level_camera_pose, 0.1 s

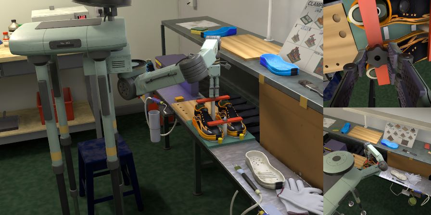R 220 675 1792, 0 100 0, 8 0 -100, 34. Base. Camera 859, -2 38 92, 100 5 0
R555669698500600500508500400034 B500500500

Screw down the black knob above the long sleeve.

R555669698500600500485500401000
